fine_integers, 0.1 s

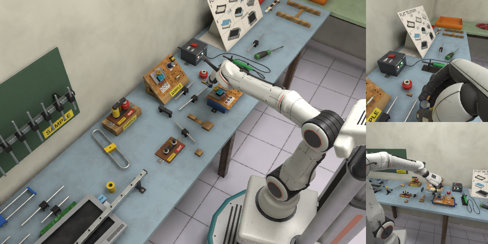R 451 -390 149, 49 -16 -86, -33 -94 -1, 14, tips 22 48 176, 33 83 178, 6 83 178, -14 61 79, -31 59 72. Base. Camera 248 737 1257, 18 -60 -78, -96 -29 1
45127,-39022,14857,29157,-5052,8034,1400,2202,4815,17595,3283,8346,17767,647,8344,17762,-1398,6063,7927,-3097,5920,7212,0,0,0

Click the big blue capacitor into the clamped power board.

41815,-43164,14417,28807,-5570,7895,32,2701,9277,15509,2918,6027,16787,784,6138,16588,-1425,6031,7913,-3025,5879,7268,6,5,0
